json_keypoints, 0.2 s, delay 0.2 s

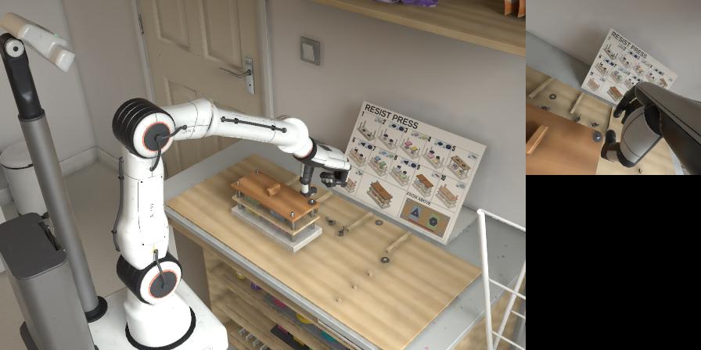R 622 67 160, 1 5 -100, 100 0 1, 18, tips 25 38 155, 24 94 156, 9 62 103, -14 56 89, -30 54 80. Base. Camera -288 -1033 1185, 45 69 -56, 82 -58 -5
{"arm": {"points": [621.1, 60.9, 280.0, 602.8, 67.5, 160.1, 641.2, 67.4, 160.3], "thumb": [24.5, 38.2, 154.6], "index": [24.4, 94.1, 156.3], "middle": [9.1, 61.7, 103.2], "ring": [-13.5, 56.2, 89.0], "little": [-30.3, 54.0, 80.4]}, "base": [0.0, 0.0, 0.000]}

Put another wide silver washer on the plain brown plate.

{"arm": {"points": [682.7, 34.1, 252.0, 662.9, 36.3, 132.1, 700.3, 45.1, 132.2], "thumb": [24.6, 38.3, 154.6], "index": [24.5, 94.4, 156.3], "middle": [9.1, 61.7, 104.6], "ring": [-14.0, 56.4, 93.1], "little": [-29.7, 55.0, 83.5]}}
